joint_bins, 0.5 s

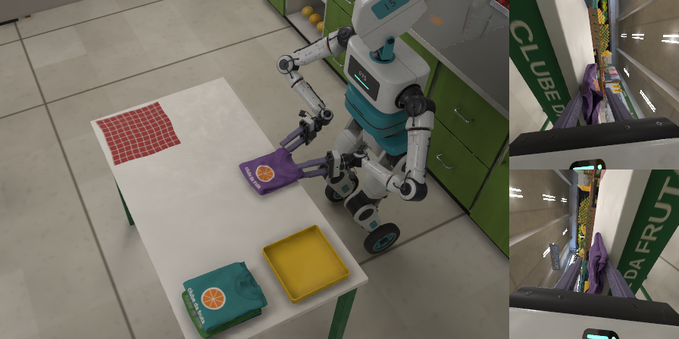R joints 52 32 -115 117 -49 -85 20, 465 -51 834, 96 26 -8, -8 0 -100, 57. L joints 36 44 -96 119 -59 -70 16, 464 91 835, 96 -26 -7, 8 0 100, 57. Torso joints 318. Base. Camera 1266 1275 2557, -28 -57 -77, -89 45 -1

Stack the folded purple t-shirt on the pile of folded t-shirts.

131 129 128 133 135 129 127 114 130 129 130 132 137 129 124 113 128 128 128 128
